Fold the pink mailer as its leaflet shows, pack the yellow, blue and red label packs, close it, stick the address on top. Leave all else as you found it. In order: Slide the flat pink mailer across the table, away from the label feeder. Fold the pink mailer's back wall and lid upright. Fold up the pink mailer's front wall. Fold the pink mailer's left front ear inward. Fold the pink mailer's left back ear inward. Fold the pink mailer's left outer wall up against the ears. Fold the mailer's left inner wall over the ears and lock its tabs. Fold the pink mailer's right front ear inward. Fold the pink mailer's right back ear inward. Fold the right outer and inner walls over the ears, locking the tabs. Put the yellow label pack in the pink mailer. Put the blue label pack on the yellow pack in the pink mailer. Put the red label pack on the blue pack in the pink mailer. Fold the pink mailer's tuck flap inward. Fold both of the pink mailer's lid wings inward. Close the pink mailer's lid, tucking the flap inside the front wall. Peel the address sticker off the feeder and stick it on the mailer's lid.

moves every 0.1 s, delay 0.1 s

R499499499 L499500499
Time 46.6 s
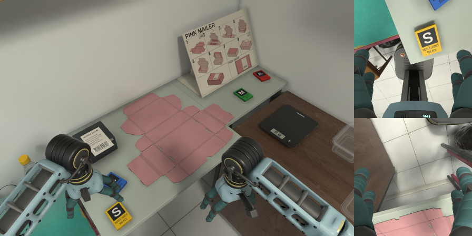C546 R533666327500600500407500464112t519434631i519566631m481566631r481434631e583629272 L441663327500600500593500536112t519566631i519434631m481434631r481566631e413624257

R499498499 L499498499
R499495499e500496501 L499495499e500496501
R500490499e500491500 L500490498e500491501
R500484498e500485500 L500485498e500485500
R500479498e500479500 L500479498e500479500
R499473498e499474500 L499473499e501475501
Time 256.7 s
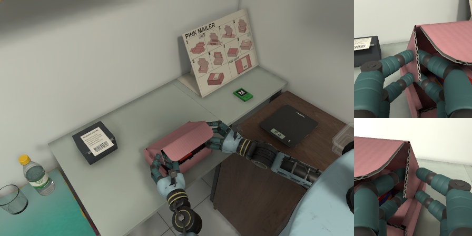C546 R523673400416504554553496584021t519480632i519517631m481517630r481481632e635670331 L483673367462504592592504538000t519507631i519495630m481496630r481508631e510672240

Rr500494499 Lt500477486i500527483r500464472
Rt500500499r500500499
Rt500501500r500502500
Rt500501500m500501500
R501499498
R509498489
R520497477
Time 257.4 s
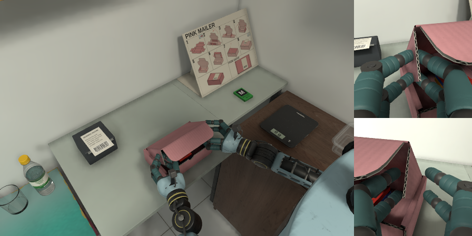C546 R523673400416504553553496584031t519476631i519524631m481523631r481477631e635670331 L483673367462504592592504538000t519507631i519495630m481495630r481508631e510672240

R533489483502498493500
R542479501504496483500
R536469516507492473500
R523464522510489466500
R506462518512486462500
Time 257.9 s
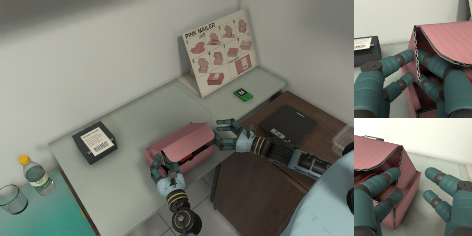C546 R535667398415517550547483586031t519476631i519524631m481523631r481477631e653658345 L484673367462504592592504538000t519507631i519495630m481495630r481508631e510672240

R495463512514485459500
R490465507515485458500 Lt500476486m500528482r500464471
R488467504515485458500 L499500499500500500500
R485469498515485458500
R479471490514484459500
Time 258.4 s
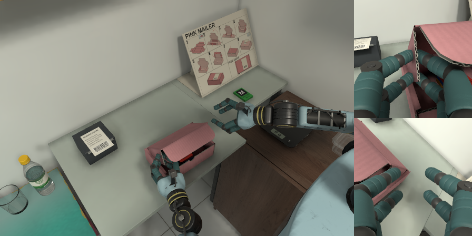C546 R533656403423548541516452586031t519476631i519524631m481523631r481477631e651639376 L484673367462504592592504538000t519507631i519494630m481495630r481508631e510672240

R468476475514483459500
R458481460514483460500
R451487447514483461500
R448492440513484464500e378484510
R456503451511488471500e407477504 L500500498
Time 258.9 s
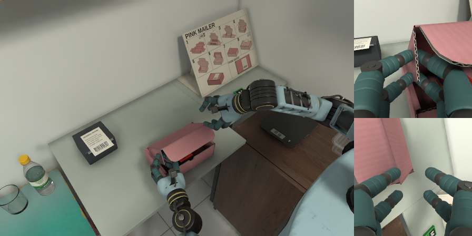C546 R521649393448576539470440574031t519476631i519524631m481523631r481477631e616640390 L484673367462504592592504538000t519507631i519494630m481495630r481508631e510672240

R469515470508493481500e443481500
R484519487
R494514497
Li500527483r500464470
R500502500
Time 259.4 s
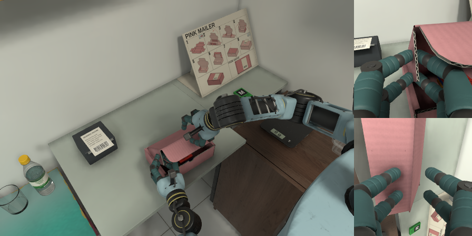C546 R510653381465583543447444564031t519476631i519524631m481523631r481477631e593635390 L483673367462504592592504538000t519507631i519494630m481495630r481508631e510672240

hold
hold
Rr500499500
hold
hold
R500500500
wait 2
